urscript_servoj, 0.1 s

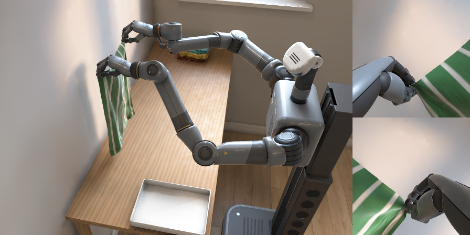R joints 92 63 -72 83 32 -40 66, 803 -188 520, 74 0 -67, 67 9 74, 0, tips 18 45 121, 24 57 125, 6 55 125, -13 49 121. L joints 75 26 -28 74 7 -59 38, 805 91 520, 74 1 -67, -67 8 -74, 0, tips 16 -45 121, 24 -54 124, 6 -55 123, -13 -51 121. Torso joints 675. Base. Camera 338 1048 1208, 14 -74 -66, -98 -19 1
servoj([1.6071, 1.1032, -1.2598, 1.4561, 0.5541, -0.6965, 1.1600]) # right
rq_move(255) # right
set_thumb([0.018, 0.045, 0.121]) # right
set_index([0.024, 0.057, 0.125]) # right
set_middle([0.006, 0.055, 0.125]) # right
set_ring([-0.013, 0.049, 0.121]) # right
servoj([1.3136, 0.4503, -0.4846, 1.2900, 0.1220, -1.0340, 0.6677]) # left
rq_move(255) # left
set_thumb([0.016, -0.045, 0.121]) # left
set_index([0.024, -0.054, 0.124]) # left
set_middle([0.006, -0.055, 0.123]) # left
set_ring([-0.013, -0.051, 0.121]) # left
set_torso([0.675])
set_base([0.000, 0.000, 0.0000])

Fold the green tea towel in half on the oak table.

set_thumb([0.022, 0.071, 0.106]) # right
set_index([0.022, 0.036, 0.115]) # right
set_middle([0.006, 0.044, 0.120]) # right
set_ring([-0.013, 0.048, 0.121]) # right
servoj([1.3132, 0.4506, -0.4843, 1.2910, 0.1216, -1.0340, 0.6681]) # left
set_thumb([0.022, -0.072, 0.106]) # left
set_index([0.022, -0.037, 0.116]) # left
set_middle([0.006, -0.047, 0.119]) # left
set_base([0.000, 0.000, -0.0003])
